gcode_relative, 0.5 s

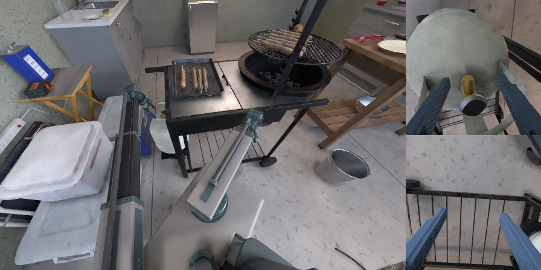R 62 -579 628, 0 0 -100, 72 69 0, 80. L 704 -463 641, 0 -33 -94, 69 -68 24, 71. Camera 3 -64 1320, 34 -50 -80, -83 -56 0

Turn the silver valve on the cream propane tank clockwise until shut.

T1 G91 G1 X0.4 Y-0.6 Z-14.5
T2 G91 G1 X0.9 Y0.3 Z-12.9 A-0.7 B0.0 C0.0 S71.0
